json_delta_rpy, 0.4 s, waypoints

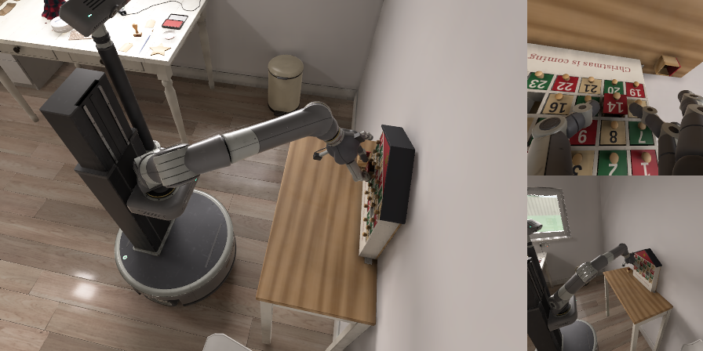R 783 104 174, 64 13 -75, -16 99 3, 50, tips 0 -39 176, 30 109 169, 0 35 178, -30 108 169. Base. Camera 627 -616 1050, -14 56 -81, 97 24 -1

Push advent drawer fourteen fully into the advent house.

{"arm": {"position": {"x": -23.8, "y": 22.6, "z": -0.4}, "rotation": {"roll": -1.8, "pitch": 0.9, "yaw": 4.1}, "thumb": {"thumb_x": 0.0, "thumb_y": 1.0, "thumb_z": 0.0}, "index": {"index_x": 0.0, "index_y": 14.7, "index_z": -11.1}, "middle": {"middle_x": 0.0, "middle_y": 0.6, "middle_z": 0.0}, "ring": {"ring_x": 0.0, "ring_y": 15.0, "ring_z": -10.7}}, "base": {"forward": -0.1, "left": 0.0, "turn_left": 0.0}}
